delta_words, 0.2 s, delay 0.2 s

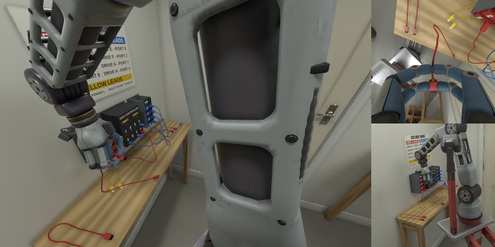R -226 317 298, 19 98 2, -10 0 100, 0, tips 19 -8 130, 18 6 131, -18 14 130, -18 -14 130. Base. Camera 1414, 0 51 86, 100 0 0

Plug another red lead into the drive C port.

R up 16 near 2 ccw 5 tipright 1t500517487i500474478m500474482r500526482
